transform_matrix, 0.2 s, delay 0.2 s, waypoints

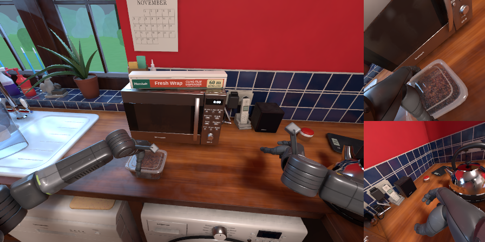R 487 -331 1098, 79 21 -58, 25 -97 0, 60, tips 15 9 125, 23 84 126, 6 84 126, -10 40 66, -21 39 60. L 539 163 969, 0 0 -100, -99 14 0, 96, tips 15 22 117, 21 -118 117, 4 -113 121, -13 -115 117, -28 -105 102. Base. Head 0 34. Camera 80 0 1495, 82 0 -57, 0 -100 0
right matrix: 0.556 0.255 0.791 0.487 0.147 -0.967 0.208 -0.331 0.818 0.000 -0.575 1.098; gripper: 0.060; thumb: 0.015 0.009 0.125; index: 0.023 0.084 0.126; middle: 0.006 0.084 0.126; ring: -0.010 0.040 0.066; little: -0.021 0.039 0.060
left matrix: -0.140 -0.990 0.001 0.539 -0.990 0.140 0.000 0.163 0.000 -0.001 -1.000 0.969; gripper: 0.096; thumb: 0.015 0.022 0.117; index: 0.021 -0.118 0.117; middle: 0.004 -0.113 0.121; ring: -0.013 -0.115 0.117; little: -0.028 -0.105 0.102
base: 0.000 0.000 0.000
head: 0.000 0.601

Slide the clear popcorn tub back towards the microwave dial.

right matrix: 0.556 0.261 0.789 0.487 0.153 -0.965 0.211 -0.331 0.817 0.003 -0.577 1.099; ring: -0.010 0.041 0.065; little: -0.021 0.039 0.059
left matrix: -0.120 -0.993 -0.002 0.539 -0.993 0.120 -0.002 0.097 0.003 0.002 -1.000 0.970; thumb: 0.013 0.020 0.117; index: 0.021 -0.110 0.121; middle: 0.004 -0.110 0.122; ring: -0.012 -0.106 0.120; little: -0.029 -0.107 0.100
head: 0.000 0.604
